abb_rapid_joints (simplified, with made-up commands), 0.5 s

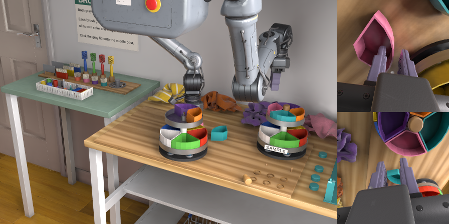R joints 9 6 -3 101 18 -111 52, 470 -276 259, 0 0 -100, -92 -40 0, 24. L joints 56 7 -112 67 -53 -22 95, 374 31 47, 0 0 -100, -81 -58 -1, 24. Torso joints 757. Base. Camera -1079 -630 830, 81 43 -41, 47 -88 1
T_ROB_R: MoveAbsJ [9.1,5.7,-3.4,101.5,17.6,-111.2,52.3], v10, fine, tool0;
T_ROB_R: g_MoveTo 24.4;
T_ROB_L: MoveAbsJ [55.6,6.7,-111.8,66.9,-53.0,-22.2,95.4], v10, fine, tool0;
T_ROB_L: g_MoveTo 23.8;
Set_torso [756.8];
Set_base [0.0,0.0,0.0];

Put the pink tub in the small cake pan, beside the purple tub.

T_ROB_L: g_MoveTo 0.0;
